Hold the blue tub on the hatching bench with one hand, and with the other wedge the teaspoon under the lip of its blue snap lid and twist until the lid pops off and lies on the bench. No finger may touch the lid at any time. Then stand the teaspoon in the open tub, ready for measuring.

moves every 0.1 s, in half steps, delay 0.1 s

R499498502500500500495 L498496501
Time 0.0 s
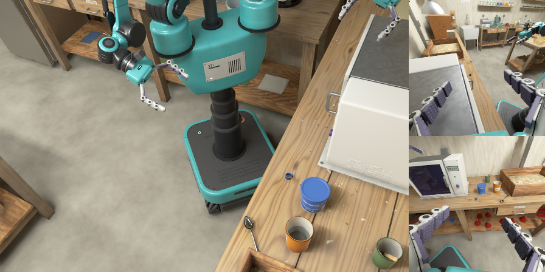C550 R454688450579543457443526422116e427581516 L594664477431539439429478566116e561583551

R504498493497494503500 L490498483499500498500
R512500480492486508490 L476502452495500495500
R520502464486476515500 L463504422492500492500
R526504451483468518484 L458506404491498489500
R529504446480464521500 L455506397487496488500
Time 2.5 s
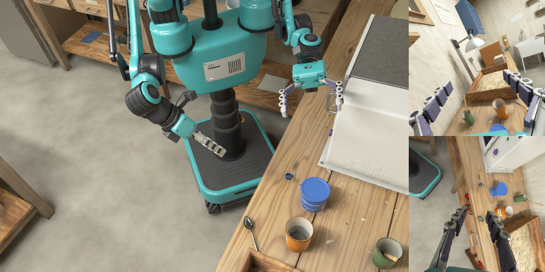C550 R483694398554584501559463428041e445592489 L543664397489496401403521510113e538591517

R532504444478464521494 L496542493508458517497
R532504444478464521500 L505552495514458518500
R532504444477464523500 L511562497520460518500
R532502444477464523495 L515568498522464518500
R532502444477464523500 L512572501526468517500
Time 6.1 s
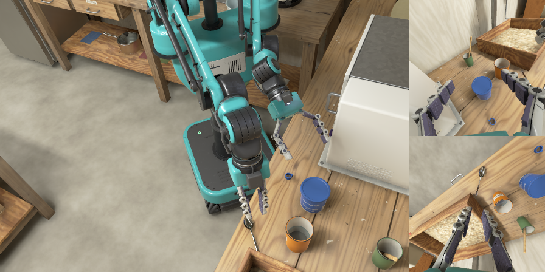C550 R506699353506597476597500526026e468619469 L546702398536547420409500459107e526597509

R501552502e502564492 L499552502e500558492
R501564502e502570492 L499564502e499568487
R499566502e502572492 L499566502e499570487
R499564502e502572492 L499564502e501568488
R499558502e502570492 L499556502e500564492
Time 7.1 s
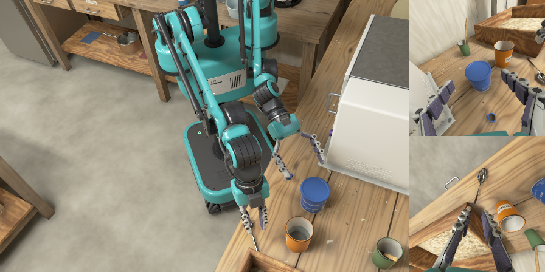C550 R506724354506597476597500526026e468644469 L546727398536547420409500459107e526623507

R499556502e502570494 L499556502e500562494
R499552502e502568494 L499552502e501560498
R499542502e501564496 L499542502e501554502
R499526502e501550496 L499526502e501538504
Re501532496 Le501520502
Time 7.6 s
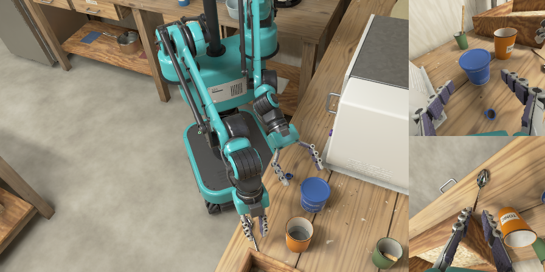C550 R506735353506597476597500526026e468656469 L546738398537547420409500459107e526634509

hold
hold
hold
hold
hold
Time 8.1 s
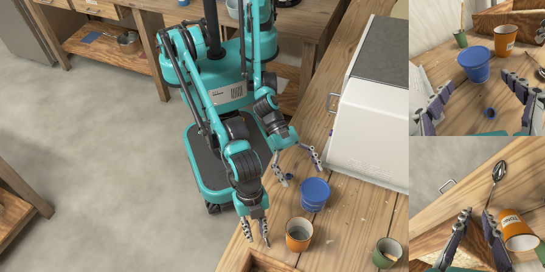C550 R506736354506597476597500526026e468657469 L546739398536547420409500459107e526634509

hold
R522498527504500501500
R544498551510500503500
R564498571512500503500
R568498577514500504500
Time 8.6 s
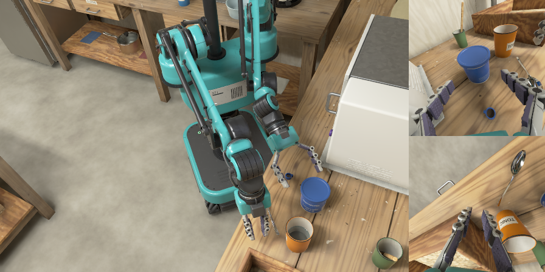C550 R510736358506598479597500526026e470655471 L546739398537547420409500459107e526634509

R560498570512502503500 L501498502
R550498561512500503500
R533498540
hold
hold
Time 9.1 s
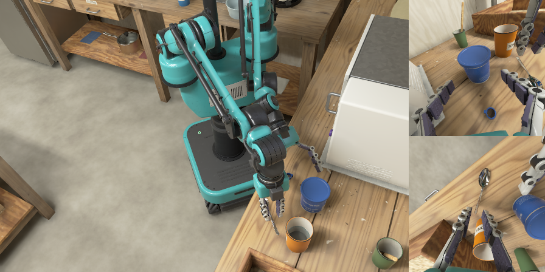C550 R520736370503599486597500526026e474652474 L546739398536547420409500459107e526634509

hold
hold
R498520508500500500496 L499496502
R494542513
R494556513
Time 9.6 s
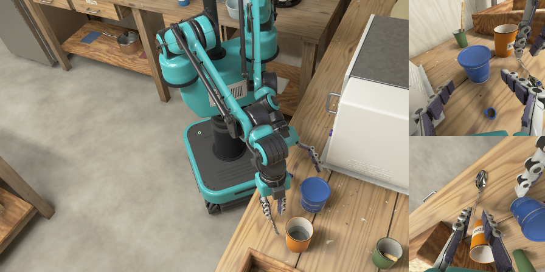C550 R520739371503599487597500526022e474653474 L546739398536547420409500459107e526634509

R495554509
R499542504
R499530502502500499500
R499518502
R499506502
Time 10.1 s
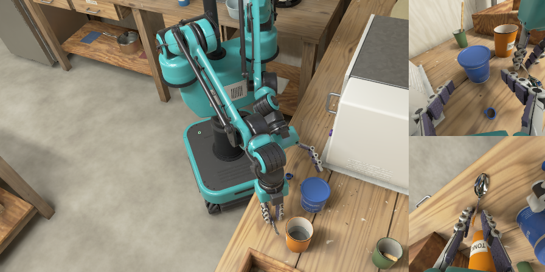C550 R520748372504599487597500526022e475655473 L546739398536547420409500459107e526634509

R499500502500500500500
R499498502500500500478
hold
hold
hold
hold
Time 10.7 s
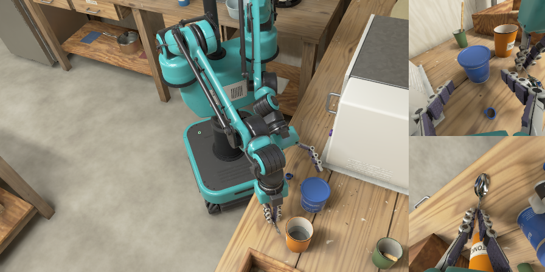C550 R520749372504599487597499526006e475655473 L546739398536547420409500459107e526634509

hold
hold
hold
R498486501498508499500
R496476499497516497500
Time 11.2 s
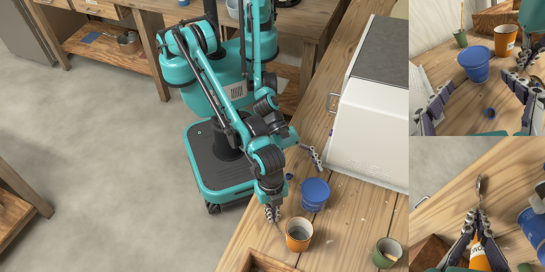C550 R520749372504599487597499526001e475655473 L546739398536547420409500459107e526634509

R494474498495528495500
R494480498494538492500
R494486498492546492500
R492490500492548490500
R492490500492550490500
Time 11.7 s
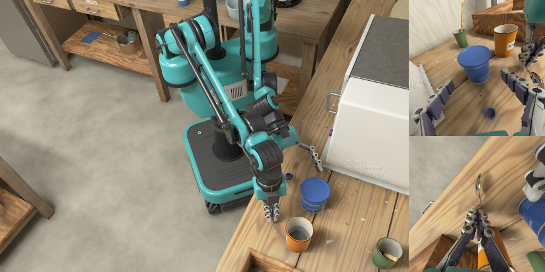C550 R519745371505598483600496503001e473651475 L546739398536547420409500459107e526634509

R492492500492550490500
R492494498492550490500
R492494498492550490500
R490496497492550490500
R490496497492548490500
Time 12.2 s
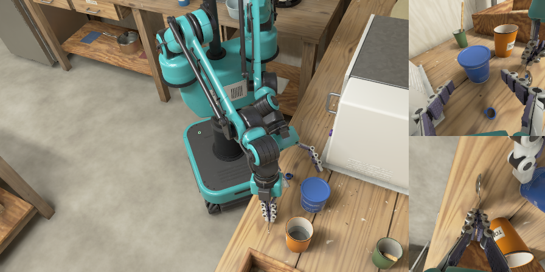C550 R517745370505597476594488469001e472648477 L546739398536547420409500459107e526634509

R490496499492548490500
R492496500492548492500
R492498500492550492500
R492498498492550490500
R490498497492550490500
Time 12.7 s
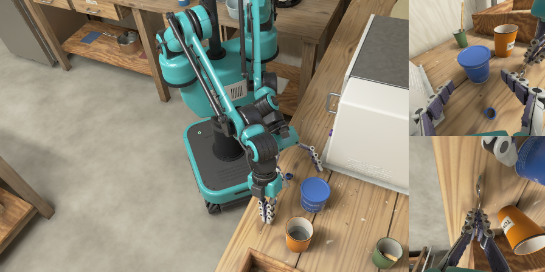C550 R516745370502595470579480442001e472646478 L546739398536547420409500459107e526634509

R490498497492550490500
R490498499492550490500
R492498500492550490500
R492500500492548490500
R492500498492548490500
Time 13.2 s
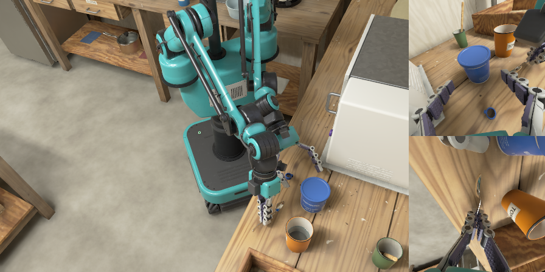C550 R514745369497594465549471418001e473646479 L546739398536547420409500459107e526634509

R492502498492548492500
R492502500492548492500
R496504501494542492500
R498502501494536492500
R498504501495530495500
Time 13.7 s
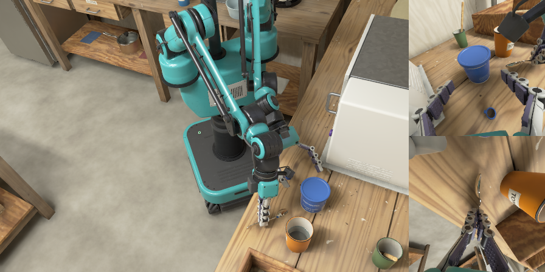C550 R512746369491592462518464409001e474647479 L546739398536547420409500459107e526634509

R498504501497524495511
R498504501
R498500501499508498500
hold
R498496501501500498500
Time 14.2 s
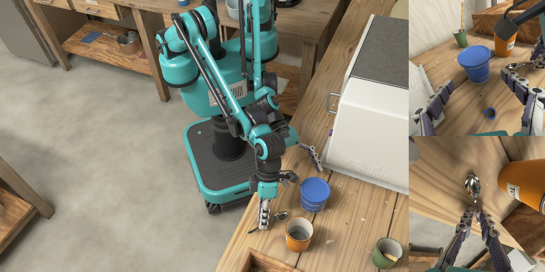C550 R512747369489592462505462408017e475647479 L546739398536547420409500459107e526634509

R496492501507496489500
R494488500512490480505
R492486500516488471500
R492486500520486466509
R492486498520484464500
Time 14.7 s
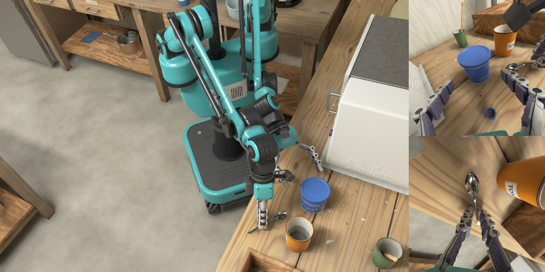C550 R511746368500595468506468406024e470646478 L546739398536547420409500459107e526634509

R492486498521484462500
R492488498521484462500
R492488500521484462500
R494488498521482462500
R494488500520482464500
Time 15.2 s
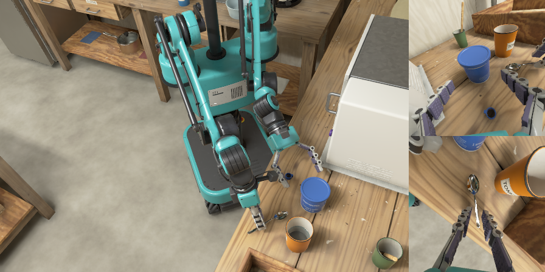C550 R510745368528595483509480402026e462648473 L546739398536547420409500459107e526634509

R492490498520484464500
R492490500520484464500
R492492500521484462500
R492492500521484462500
R492494500521484462500
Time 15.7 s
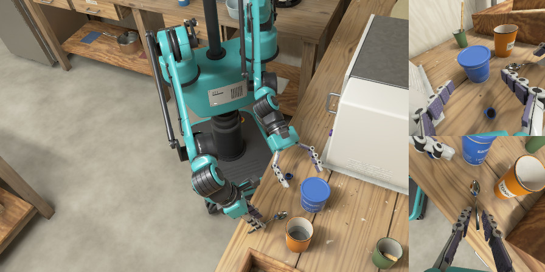C550 R508743367552585501517491402026e456658465 L546739398536547420409500459107e526634509

R491494502520484464500
R491494504520484466500
R493494504519486470500
R495496505512490478500
hold
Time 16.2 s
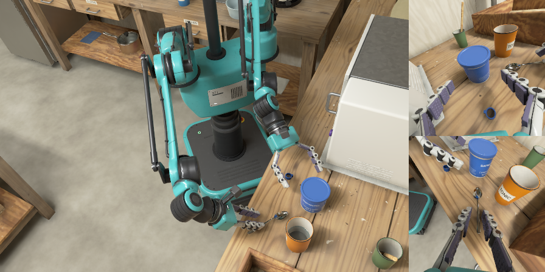C550 R506743367569569519527500404026e451673458 L546739398536547420409500459107e526634509

hold
hold
hold
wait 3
R504496501
hold
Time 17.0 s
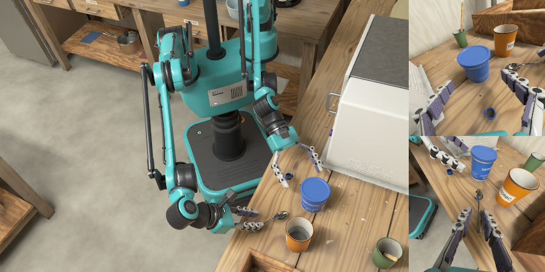C550 R506743367571567521528500404026e451674457 L546739398537547420409500459107e526634509

hold
hold
R501496502
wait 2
R508502500495494509500 L505506489500500500496
R513506497489486518500 L510514478500500500492
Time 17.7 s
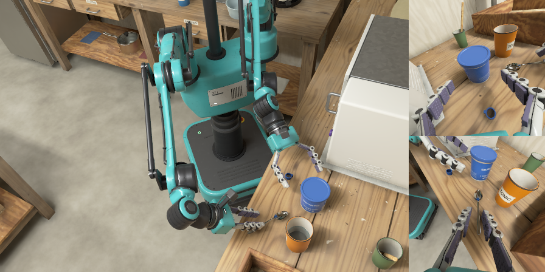C550 R506743367571568521529500404026e451675457 L546740397537547420409500459107e526635509

R518510496485480525500 L516522465
R518512496484478527497 L519524462
R515512498488482522500 L516522463498500499500
R510512501490488516496 L515520467
R506514502 L512516470
